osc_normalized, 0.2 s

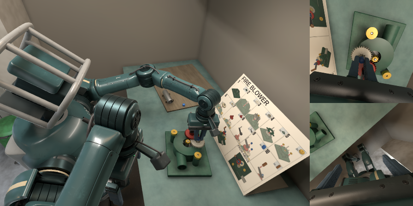R 278 -221 303, -1 0 -100, -35 -94 0, 110. L 549 22 109, -1 1 -100, -99 10 1, 14. Base. Camera 319 -444 733, 7 74 -67, 100 -9 1

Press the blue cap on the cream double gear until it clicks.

[0.000, 0.000, 0.000, 0.000, 0.000, 0.000, -1.00, -0.002, 0.001, 0.000, 0.000, 0.000, 0.000, 1.00, 0.000, 0.000, 0.000]
